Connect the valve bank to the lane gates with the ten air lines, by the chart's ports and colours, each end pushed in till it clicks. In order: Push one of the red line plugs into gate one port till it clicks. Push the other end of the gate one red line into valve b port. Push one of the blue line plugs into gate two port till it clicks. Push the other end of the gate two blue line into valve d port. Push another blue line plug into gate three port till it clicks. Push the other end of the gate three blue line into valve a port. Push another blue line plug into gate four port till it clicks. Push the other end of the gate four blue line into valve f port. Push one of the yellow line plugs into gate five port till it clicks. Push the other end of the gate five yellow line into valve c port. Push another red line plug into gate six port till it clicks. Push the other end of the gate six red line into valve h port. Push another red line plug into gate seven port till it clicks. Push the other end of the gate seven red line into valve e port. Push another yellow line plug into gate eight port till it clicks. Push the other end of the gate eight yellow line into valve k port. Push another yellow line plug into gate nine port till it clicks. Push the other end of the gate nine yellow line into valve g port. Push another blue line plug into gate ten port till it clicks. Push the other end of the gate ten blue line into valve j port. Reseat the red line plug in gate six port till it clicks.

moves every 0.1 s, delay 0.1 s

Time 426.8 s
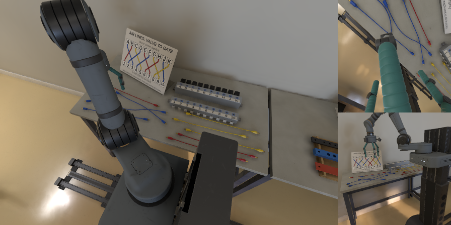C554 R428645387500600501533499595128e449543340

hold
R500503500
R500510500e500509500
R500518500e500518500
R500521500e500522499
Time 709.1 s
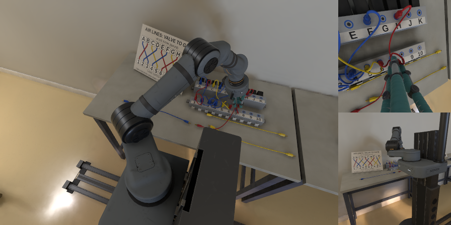C554 R594673388538593505591462518018e523576356

hold
hold
R500507500
R500512500
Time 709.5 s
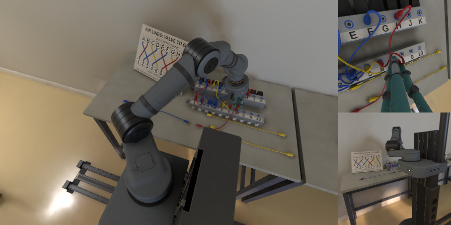C554 R594675389537593505591462518018e524577356

R500511501
R500507501
R500506500
R500506499
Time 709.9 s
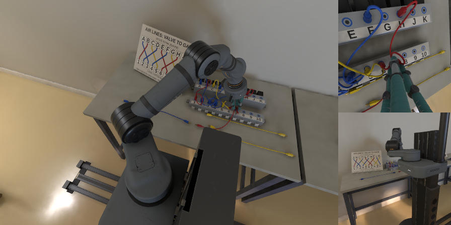C554 R594679389537593505591462518018e525579357

R500507500
R500507500
hold
hold
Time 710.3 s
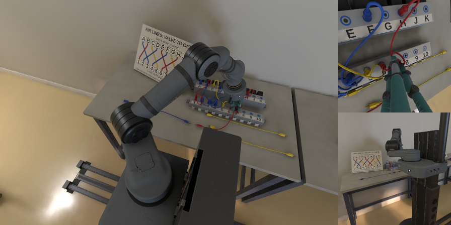C554 R594680389538592506590462518018e525580357

hold
hold
R501500500498500507510
R502499500497500514504
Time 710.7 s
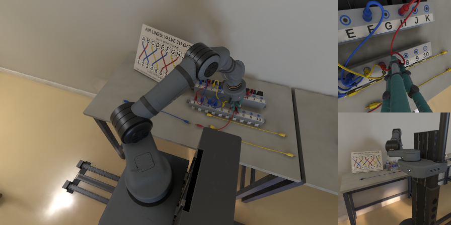C554 R594680389534594504592465519018e528580358

R505499501498500517500
R506499502498499518500
R506500502498499518500
R507500502498500516500
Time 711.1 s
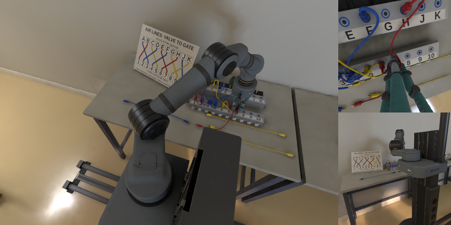C554 R596680389509600500598491520022e544583360

R505500501500500510500
hold
hold
R499500501500500500479
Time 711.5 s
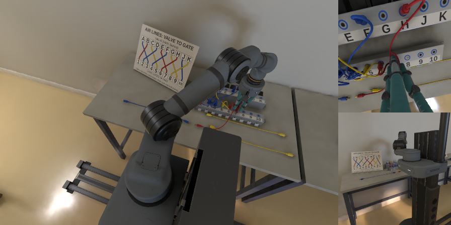C554 R597680389500600500598500520022e551586360

hold
hold
hold
hold
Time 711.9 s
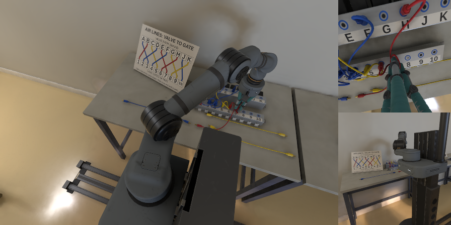C554 R597680389500600499598500520012e551586360

hold
hold
R499503500
R499506500
R499510500
